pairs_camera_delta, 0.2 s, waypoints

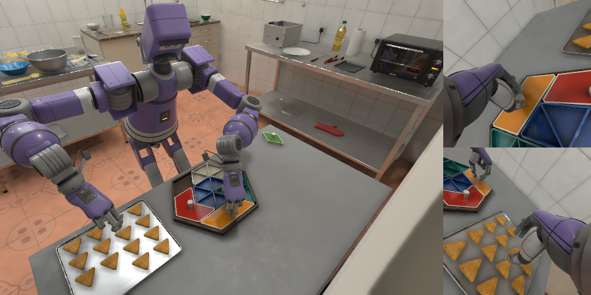R -329 213 682, -1 79 62, 87 31 -38, 49, tips 15 15 124, 24 80 125, 7 79 125, -10 40 66. L 27 211 815, -5 79 61, -24 -60 76, 12, tips 15 -29 124, 24 -56 126, 7 -56 125, -10 -43 56. Base. Camera 1602, 2 -79 -62

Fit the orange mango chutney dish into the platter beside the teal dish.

R: position x=-1 y=-1 z=-1 rotation rx=-0.1 ry=-0.7 rz=-0.5 grip=-1 thumb thumb_x=+0 thumb_y=+0 thumb_z=+0 index index_x=+0 index_y=+0 index_z=+0 middle middle_x=+0 middle_y=+0 middle_z=+0 ring ring_x=+0 ring_y=+1 ring_z=-1 | L: position x=+0 y=+0 z=+0 rotation rx=+0.4 ry=+0.8 rz=-0.4 grip=+3 thumb thumb_x=+0 thumb_y=+2 thumb_z=+0 index index_x=+0 index_y=-2 index_z=+0 middle middle_x=+0 middle_y=-1 middle_z=+0 ring ring_x=+0 ring_y=+1 ring_z=+1 | base forward=+0 left=+0 turn_left=+0.0
